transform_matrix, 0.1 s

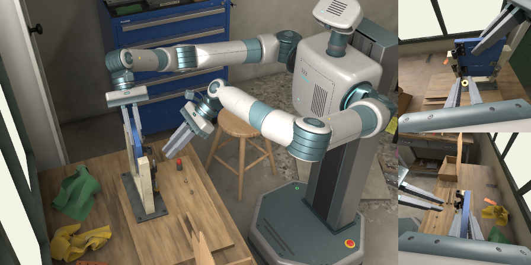R 809 -45 277, 13 65 -75, 98 -21 -1, 16. L 725 10 235, 73 -4 -68, -6 -100 0, 20. Base. Camera 1151 1019 1274, -35 -66 -66, -88 48 -1
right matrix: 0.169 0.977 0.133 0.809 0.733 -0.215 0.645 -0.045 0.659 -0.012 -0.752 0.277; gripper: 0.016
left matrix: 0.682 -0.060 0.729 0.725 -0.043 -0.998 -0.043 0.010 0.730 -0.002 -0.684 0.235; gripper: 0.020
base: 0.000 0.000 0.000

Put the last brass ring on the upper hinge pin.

right matrix: 0.170 0.977 0.133 0.808 0.728 -0.215 0.651 -0.045 0.664 -0.014 -0.748 0.278; gripper: 0.000
left matrix: 0.676 -0.130 0.725 0.754 -0.084 -0.992 -0.099 0.029 0.732 0.006 -0.682 0.265; gripper: 0.000
